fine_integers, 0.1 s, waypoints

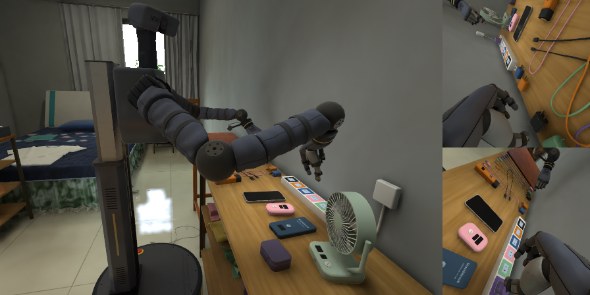R 572 -374 174, 26 -10 -96, 10 99 -8, 23, tips 15 21 124, 15 73 125, 7 43 74, -10 40 66, -21 39 60. L 623 197 93, 49 3 -87, -6 100 0, 27, tips 15 -17 125, 15 -75 125, 7 -43 74, -10 -40 66, -22 -39 59. Base. Camera 139 -950 442, 21 94 -28, 98 -21 3
57227,-37368,17354,1251,28713,-1267,2278,1508,2054,12436,1498,7345,12518,666,4321,7428,-1025,4011,6592,-2149,3878,5953,62294,19732,9307,-806,26237,171,2694,1489,-1739,12459,1521,-7545,12537,661,-4321,7433,-973,-4030,6627,-2172,-3924,5920,0,0,0

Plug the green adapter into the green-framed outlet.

52536,-35001,19411,2073,29273,-880,2287,1488,2085,12401,1491,7302,12512,664,4322,7439,-1028,4015,6534,-2088,3877,5864,63143,24490,7831,-239,26164,-5,2731,1484,-1757,12458,1527,-7554,12528,662,-4322,7443,-981,-4015,6602,-2156,-3925,5931,-4,0,11
